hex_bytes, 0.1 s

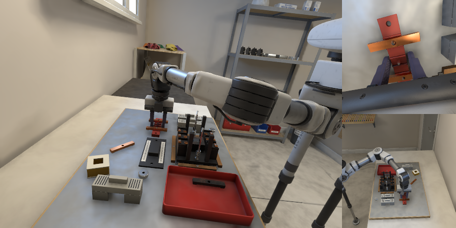R -22 327 661, 0 100 0, 100 0 -3, 37. Base. Camera 364, 4 38 93, 99 -10 0

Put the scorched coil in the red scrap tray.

8008007A7800800800AAC800800800
